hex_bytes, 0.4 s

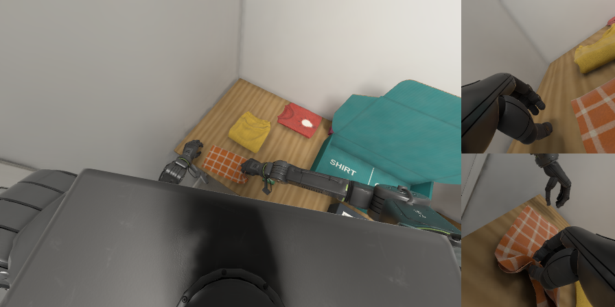R 75 700 213, -12 99 7, -85 -13 51, 0, tips 14 38 102, 17 50 105, 3 49 104, -11 45 103, -23 47 92. L -150 686 328, 20 88 44, -19 47 -86, 19, tips 13 -23 104, 17 -55 105, 4 -55 105, -10 -55 102, -23 -58 92. Base. Camera 1537, 0 91 41, 100 0 0

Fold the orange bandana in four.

81695772588A8097B9FFF8008008008077F47FA8008008008008008007FF7F4800800800800800800800C1B800800800800800800800800800800800800800800800800800800
